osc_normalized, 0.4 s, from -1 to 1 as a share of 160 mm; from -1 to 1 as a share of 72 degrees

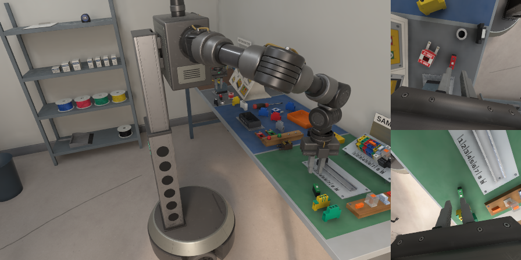R 364 -587 104, -1 0 -100, 93 -36 -1, 21. L 359 404 89, 0 0 -100, -99 11 0, 21. Base. Camera -192 -1201 698, 19 86 -48, 96 -26 -8

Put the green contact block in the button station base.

[-0.006, -0.032, -0.052, 0.003, -0.005, -0.011, 0.62, 0.000, 0.000, 0.000, 0.000, 0.000, 0.000, 0.61, 0.000, 0.000, 0.000]
